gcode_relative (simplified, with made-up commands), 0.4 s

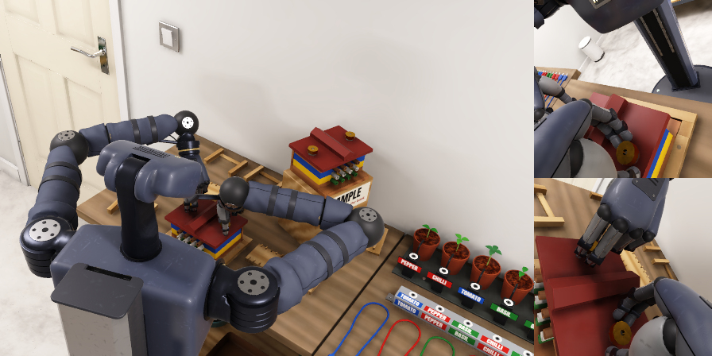R 427 -51 107, -1 -1 -100, 93 37 -1, 31, tips 14 23 125, 24 69 126, 6 69 126, -10 42 57, -22 41 52. L 479 74 108, 0 1 -100, 84 55 0, 29, tips 14 -25 124, 24 -70 125, 6 -68 125, -10 -42 56, -22 -42 51. Base. Camera -672 -394 1153, 78 17 -61, 26 -96 7

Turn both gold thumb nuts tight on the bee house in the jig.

T1 G91 G1 X-0.1 Y0.0 Z0.6 A0.1 B0.2 C39.7 S32.0
T1 M100 (thumb) 1.1 1.2 -1.2
T1 M100 (index) -1.0 -0.7 -0.3
T1 M100 (middle) 0.5 -1.0 -0.3
T1 M100 (ring) 0.1 0.2 3.5
T1 M100 (little) 0.3 -1.0 3.8
T2 G91 G1 X-0.1 Y-0.8 Z0.4 A0.0 B-0.2 C39.8 S30.0
T2 M100 (middle) 0.0 -1.1 0.1
T2 M100 (ring) 0.3 2.4 9.3
T2 M100 (little) -0.1 0.8 3.6
